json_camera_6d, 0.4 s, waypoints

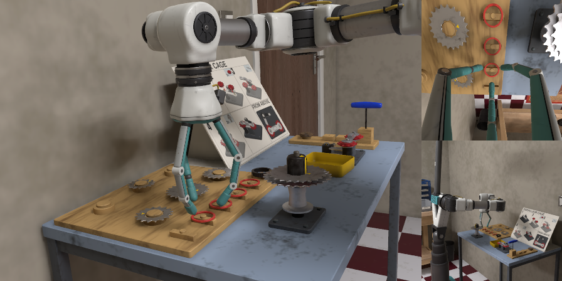R -15 105 728, 6 97 24, 51 17 -84, 50, tips 0 -31 199, 27 15 199, -27 16 200. Camera 322, -7 -97 -23
{"arm": {"position": [-0.015, 0.105, 0.728], "rotation": [0.859, -0.170, 0.483, 0.509, 0.173, -0.843], "gripper": 0.050, "thumb": [0.000, -0.031, 0.199], "index": [0.027, 0.015, 0.199], "middle": [-0.027, 0.016, 0.200]}}

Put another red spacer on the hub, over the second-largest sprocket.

{"arm": {"position": [-0.013, 0.129, 0.734], "rotation": [0.870, -0.174, 0.461, 0.487, 0.170, -0.857], "gripper": 0.050, "thumb": [0.000, -0.032, 0.199], "index": [0.027, 0.016, 0.199], "middle": [-0.027, 0.016, 0.199]}}
